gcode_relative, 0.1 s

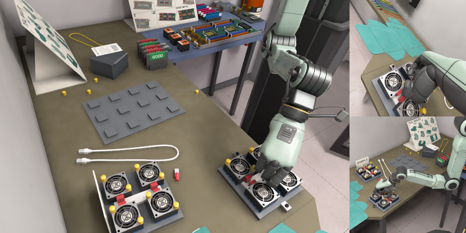R 441 294 54, 0 1 -100, 94 34 0, 6, tips 22 38 125, 24 75 130, 8 52 89, -13 48 80. Base. Camera 889 398 594, -48 -55 -69, -79 61 5

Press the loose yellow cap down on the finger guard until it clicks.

G91 G1 X-0.1 Y-0.3 Z-2.3 A0.0 B0.0 C0.0 S7.7
